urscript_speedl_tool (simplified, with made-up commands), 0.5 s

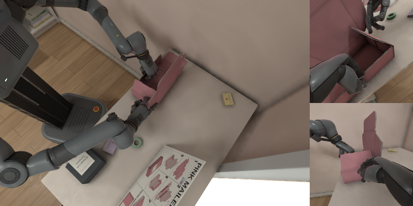R -83 803 315, -26 74 62, 87 -9 48, 0, tips 35 77 94, 29 104 123, 6 58 124, -21 139 103. L -33 842 502, -12 99 9, -74 -15 66, 0, tips 16 -29 123, 23 -44 122, 6 -42 122, -13 -48 121. Base. Camera 878, 1 92 38, 100 -1 0

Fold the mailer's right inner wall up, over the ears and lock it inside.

right: speedl(in_tool([0.010, 0.024, 0.032, -0.29, -0.05, 0.11]), a=5)
right: rq_move(255)
right: set_thumb([0.000, 0.000, 0.000])
right: set_index([0.000, 0.000, 0.000])
right: set_middle([0.000, 0.000, 0.000])
right: set_ring([-0.004, 0.017, -0.021])
left: speedl(in_tool([0.000, 0.000, 0.000, 0.00, 0.00, 0.00]), a=5)
left: rq_move(253)
left: set_thumb([0.000, 0.000, 0.000])
left: set_index([0.000, 0.000, 0.000])
left: set_middle([0.000, 0.000, 0.000])
left: set_ring([0.000, 0.000, 0.000])
set_base([0.000, 0.000, -0.002])
